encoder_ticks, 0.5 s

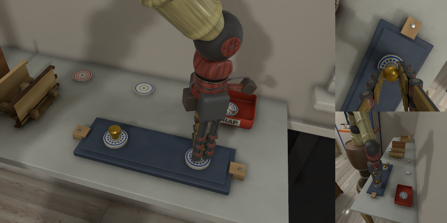R joints 16 31 23 80 0 46 -167, 656 -178 67, -1 0 -100, -47 -88 1, 27. Torso joints 249. Camera 296 -459 585, 50 54 -68, 76 -65 3
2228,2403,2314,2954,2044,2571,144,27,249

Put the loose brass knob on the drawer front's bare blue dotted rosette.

2230,2403,2318,2953,2049,2565,674,0,249
